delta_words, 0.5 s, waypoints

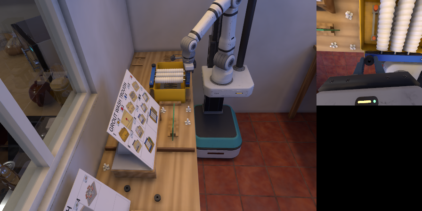R 118 787 1095, -1 100 0, -5 0 100, 28. Base. Camera 964, -5 67 74, 100 8 0

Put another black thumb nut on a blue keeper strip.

R down 6 near 1 cw 10 close 28 B500500500
